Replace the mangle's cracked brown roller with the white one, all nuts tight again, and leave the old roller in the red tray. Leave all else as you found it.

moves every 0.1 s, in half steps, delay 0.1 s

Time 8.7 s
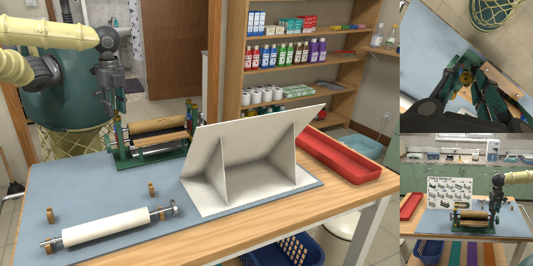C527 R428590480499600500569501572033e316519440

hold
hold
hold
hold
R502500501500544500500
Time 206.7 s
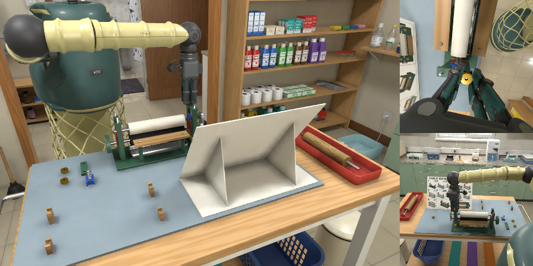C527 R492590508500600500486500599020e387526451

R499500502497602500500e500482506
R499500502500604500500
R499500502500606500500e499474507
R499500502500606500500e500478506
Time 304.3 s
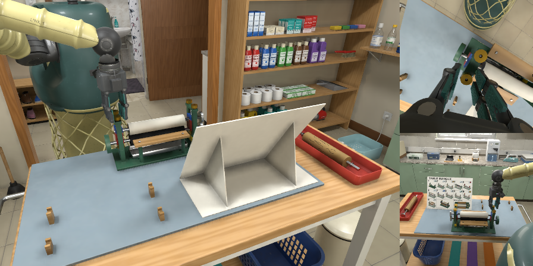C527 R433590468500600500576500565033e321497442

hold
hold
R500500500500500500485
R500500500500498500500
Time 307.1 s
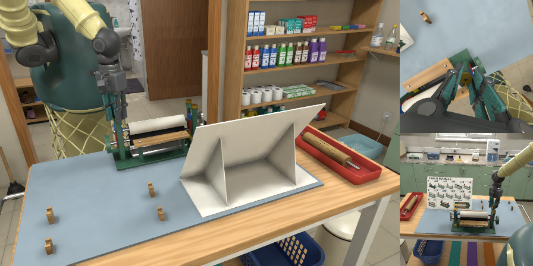C527 R433590468500600500412500548034e352447493

R498500499500472500500
R500502497500416500500
R500500500500388500500e444538424
R502500501500382500500
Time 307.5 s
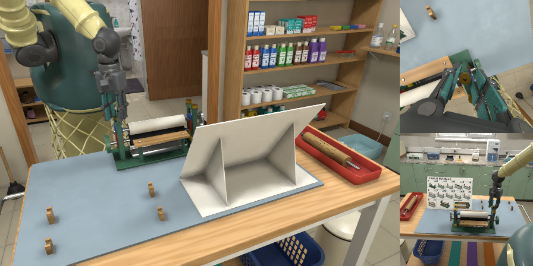C527 R433590468500600499400500503033e346451484

R502500501502382501500e442552420
R502500501502380501500
R500500500501382498500e450558429
R502500501501382498500
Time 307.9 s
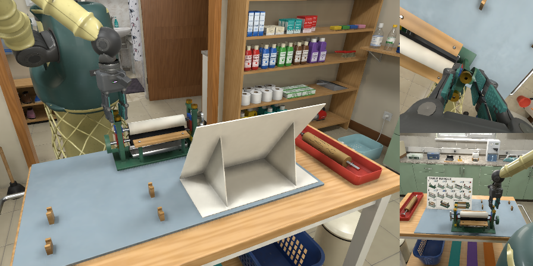C527 R433590468500600499434500424033e335463468

R502500501500382500500e461562438
R502502501502386501500
R500502500502388501500e470558451
R502500501500386500500
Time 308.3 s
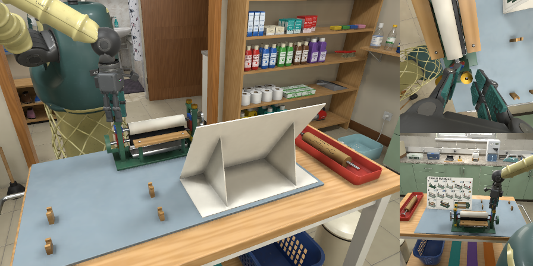C527 R433590468500600500514500401033e328475456

R500500503501388498500e475552461
R500500503503390500500
R500502500502392501500e485548469
R501500498500394500500
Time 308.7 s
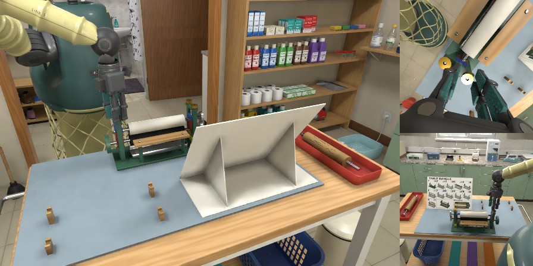C527 R433590468500600501583500444033e324486448

R502500501500394500500e488542474
R500500503500392500500
R502502501500392500500e492540478
R502500501502392501500
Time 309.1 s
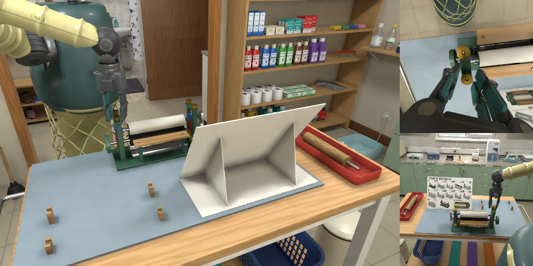C527 R433590468500600500599500510033e322492444

R500500500502392501500e491536482
R502500501501392498500
R500500500501392498500e493534484
R500500500500392500500
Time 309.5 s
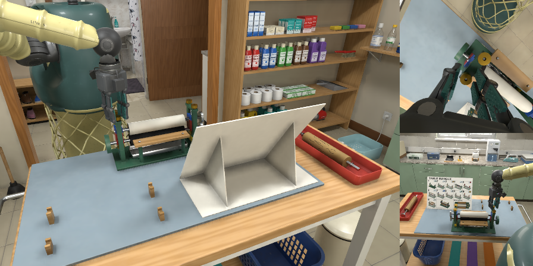C527 R433590468500600500554500584033e321501440

R502500501502392501500e497530487
R502500501502412501500
R500500500500454500500
hold
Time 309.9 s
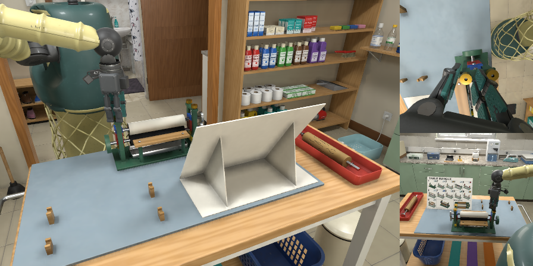C527 R433590467499600500498500600033e320505438

hold
hold
R502500501500504500477
R502500501500514500500
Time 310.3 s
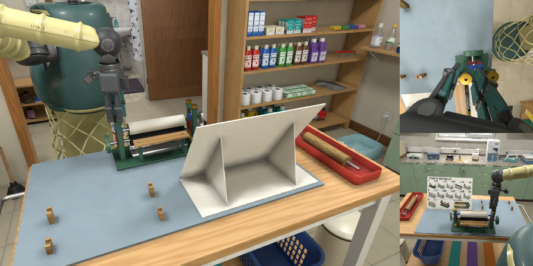C527 R433590468499600500497500600033e320505438

R499498502500548500500e500492503
R500498503500584500500
R499498502499602502500e504474511
R499498502499606502500
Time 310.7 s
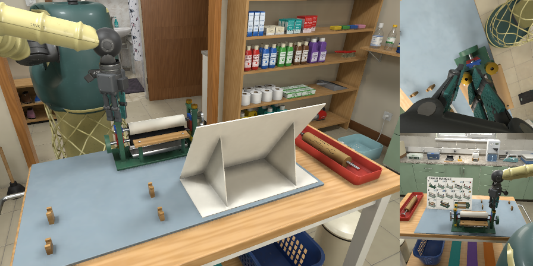C527 R433590467500600501539500592020e320503439

R499498502500606500500e504470514
R499498502500606500500
R499498502499604502500e506468515
R499498502499606502500
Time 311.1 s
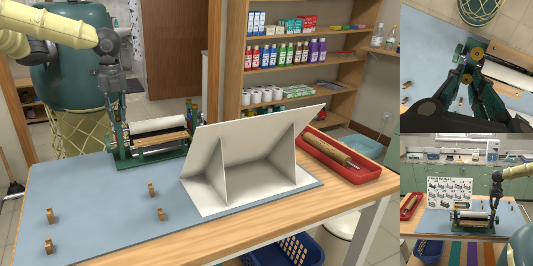C527 R433590467500600501596499529020e322495443

R499498502499610502500e509464521
R499498502499610502500
R499498502499610502500e513458524
R499498502499608502500
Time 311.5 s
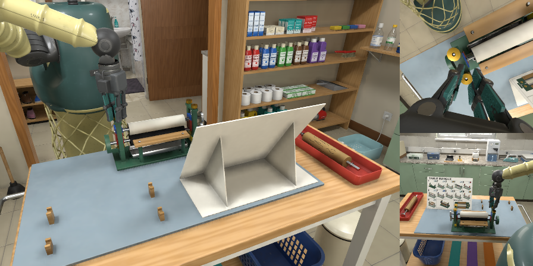C527 R433590467501600501587500450020e323487447

R499498502499608502500e517454530
R499498502499610502500
R499498502499610502500e522450536
R499498502499612502500
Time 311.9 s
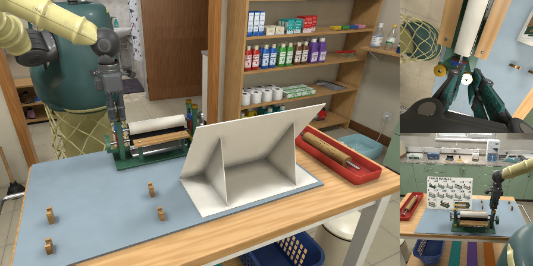C527 R433590468501600500523500403020e327477454

R499498502499614502500e528446544
R499498502499614502500
R499498502499616502500e538442558
R497498500499620502500
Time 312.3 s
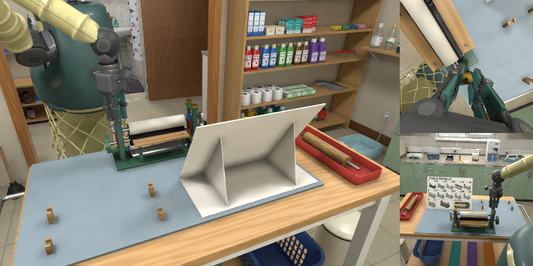C527 R433591468501600500442501419020e333465465

R497498500499620502500e549440570
R497498500499618502500
R497498500499610502500e553450571
R497498500499602504500
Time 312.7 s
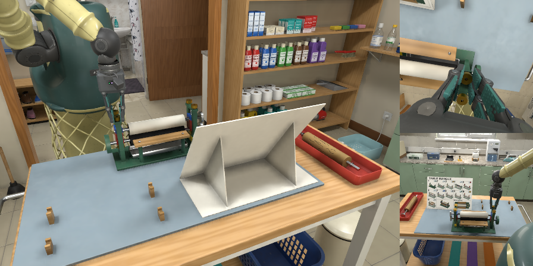C527 R433591468501600500402501482020e341456476

R497498500499590504500e548466564
R496498502497584503500
R496498502499580502500
R496498502499580502500e545476559
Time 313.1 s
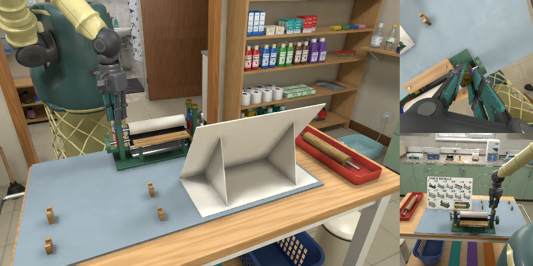C527 R434591468501600500415501553020e352447492

R494498500499582502500
R494498500499572502500
R496498502500544503500
R496498502500518503500
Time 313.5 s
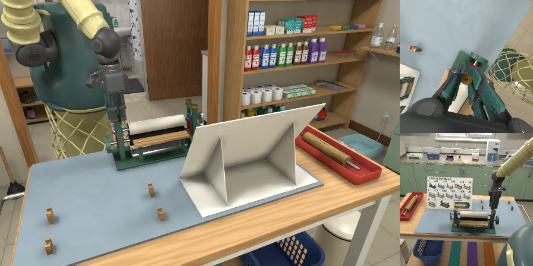C527 R434591468501600500446500584020e359445501

hold
R497500500500498500500
hold
hold
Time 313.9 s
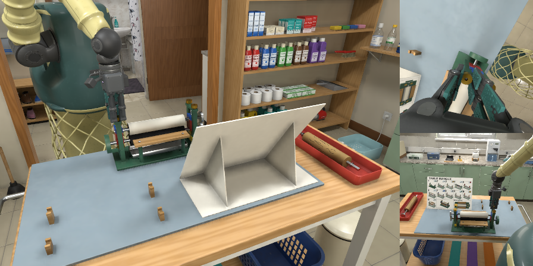C527 R434591468500600500449500586020e360444502

hold
hold
R500500500500500500500
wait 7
R500500500500496500516
R498498499500494500500
R497498500500498500500
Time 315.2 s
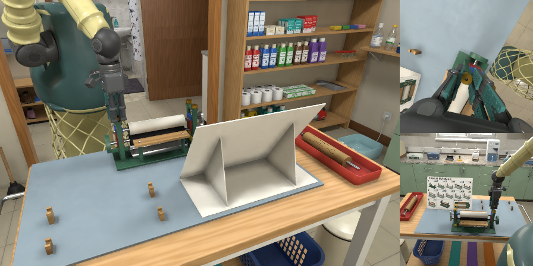C527 R434591468501600500447500585030e360444502

R499492502500502500500
R499470504500502500503
R494446508500502500527
R475432521e446468536
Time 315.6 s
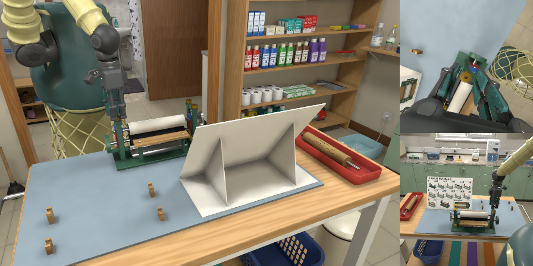C527 R433585468501600500448500585051e356442505

R459432533500500500529e434464541
R456442536e438468539
R466456531e452476533
R483478517e472488518
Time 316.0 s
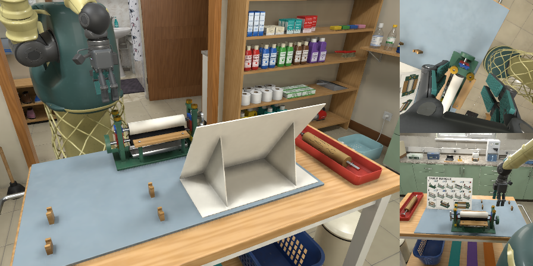C527 R424572475501600499448501585080e343435513

R495494506e492498504
hold
hold
hold
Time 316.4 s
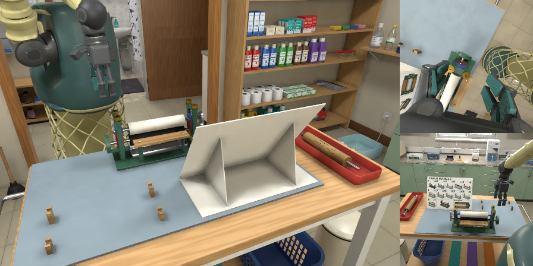C527 R423572475501600500448500585080e342434514

hold
hold
hold
hold
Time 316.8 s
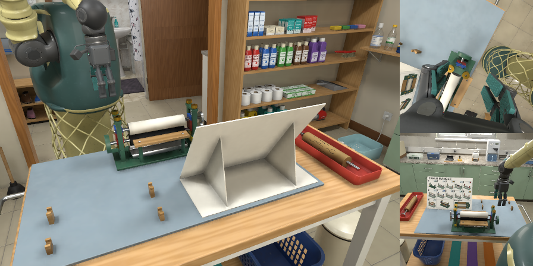C527 R423572475501600500448500585080e342434514

hold
hold
hold
hold
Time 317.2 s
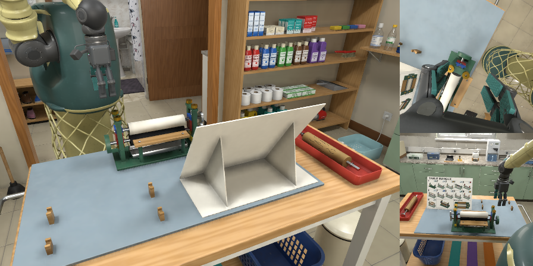C527 R423572475501600500448500585080e342434514

hold
hold
hold
hold
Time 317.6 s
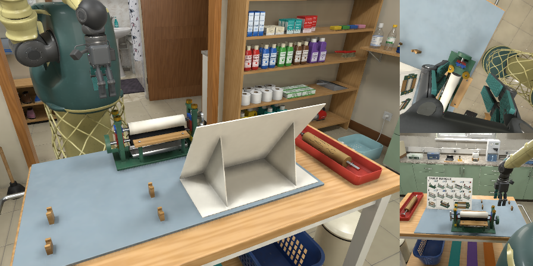C527 R423572475501600500448500585080e342434514

done
